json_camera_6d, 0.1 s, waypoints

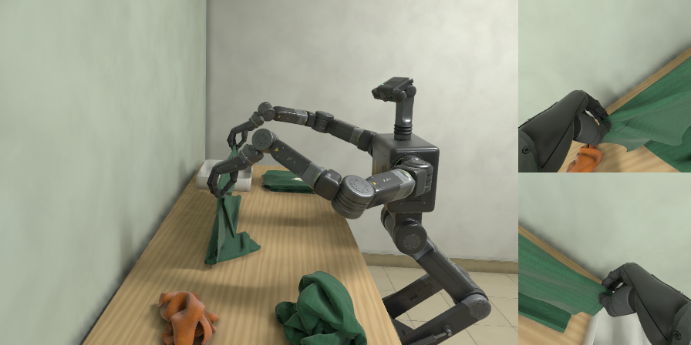R -107 -115 1824, -20 94 29, -98 -21 -2, 1, tips 16 45 121, 21 61 125, 4 61 124, -12 57 122, -28 58 109. L -120 63 1240, -20 94 29, 98 20 1, 1, tips 15 -44 121, 19 -59 125, 4 -60 125, -13 -56 122, -28 -56 109. Base. Camera 678, 5 -96 -29
{"right": {"position": [-0.107, -0.115, 1.824], "rotation": [-0.045, 0.287, -0.957, -0.978, -0.206, -0.016], "gripper": 0.001, "thumb": [0.016, 0.045, 0.121], "index": [0.021, 0.061, 0.125], "middle": [0.004, 0.061, 0.124], "ring": [-0.012, 0.057, 0.122], "little": [-0.028, 0.058, 0.109]}, "left": {"position": [-0.120, 0.063, 1.240], "rotation": [0.049, -0.282, 0.958, 0.979, 0.205, 0.010], "gripper": 0.001, "thumb": [0.015, -0.044, 0.121], "index": [0.019, -0.059, 0.125], "middle": [0.004, -0.060, 0.125], "ring": [-0.013, -0.056, 0.122], "little": [-0.028, -0.056, 0.109]}, "base": [0.000, 0.000, 0.000]}

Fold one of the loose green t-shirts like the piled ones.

{"right": {"position": [-0.136, -0.131, 1.820], "rotation": [-0.045, 0.290, -0.956, -0.975, -0.219, -0.021], "gripper": 0.000, "thumb": [0.020, 0.073, 0.105], "index": [0.020, 0.041, 0.117], "middle": [0.005, 0.052, 0.121], "ring": [-0.012, 0.057, 0.121], "little": [-0.028, 0.058, 0.109]}, "left": {"position": [-0.149, 0.046, 1.236], "rotation": [0.041, -0.286, 0.957, 0.976, 0.216, 0.023], "gripper": 0.000, "thumb": [0.020, -0.072, 0.105], "index": [0.020, -0.039, 0.117], "middle": [0.005, -0.050, 0.121], "ring": [-0.013, -0.056, 0.122], "little": [-0.027, -0.057, 0.109]}, "base": [0.001, 0.000, 0.000]}
